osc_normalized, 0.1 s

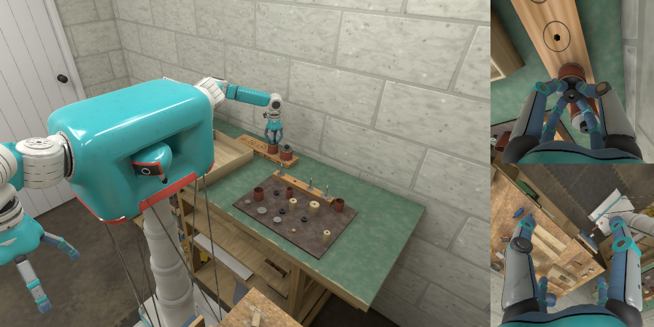R 298 -379 454, 1 -9 -100, 2 100 -9, 126, tips 0 -73 123, 72 0 123, 0 72 123, -72 0 123. L -14 738 100, 0 1 -100, -43 91 1, 21, tips 0 16 123, 18 0 123, 0 -18 123, -17 0 123. Base. Camera 775 -360 901, -55 61 -58, 75 66 -1

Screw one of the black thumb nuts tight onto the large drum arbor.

[0.000, 0.000, 0.000, 0.000, 0.000, 0.000, -1.00, 0.000, 0.000, 0.000, 0.000, 0.000, 0.000, 0.000, 0.000, 0.000, 0.000, 0.000, 0.000, -0.002, 0.002, 0.000, 0.000, 0.000, 0.000, 0.91, 0.000, 0.000, 0.000, 0.000, 0.000, 0.000, 0.000, 0.000, 0.000, 0.000, 0.000, 0.000, 0.000, 0.000, 0.000]
